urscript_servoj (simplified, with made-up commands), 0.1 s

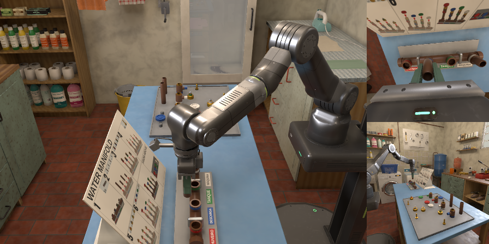R joints -39 57 49 0 74 39, 616 374 140, 0 0 -100, 0 -100 0, 24. Torso joints 496. Base. Camera 602 1077 791, 2 -85 -52, -100 -1 -3
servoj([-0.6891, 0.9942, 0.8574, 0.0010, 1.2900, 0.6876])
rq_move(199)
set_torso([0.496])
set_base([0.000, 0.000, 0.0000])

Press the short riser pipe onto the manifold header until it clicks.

servoj([-0.6989, 0.9811, 0.9112, 0.0008, 1.2491, 0.6971])
rq_move(255)
set_base([0.000, 0.000, -0.0005])
